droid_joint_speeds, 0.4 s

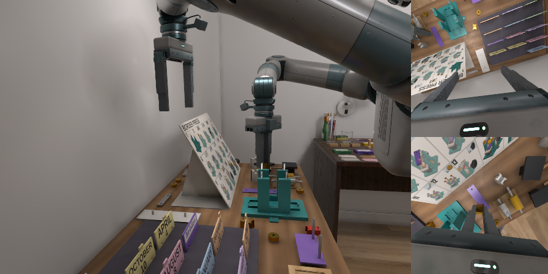R joints 106 29 -107 128 -85 75 -50, 450 -95 107, 1 0 -100, -55 -84 -1, 20. L joints 118 30 -99 86 -66 97 -124, 633 165 328, 0 0 -100, 0 100 0, 128. Torso joints 662. Camera 281 793 363, 39 -90 -17, -92 -39 -3

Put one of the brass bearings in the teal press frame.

[0.08, -0.36, 0.26, -0.04, 0.22, 0.07, -0.96, 1.00, 0.00, 0.00, 0.00, 0.00, 0.00, 0.00, 0.00, 0.00, 0.001]
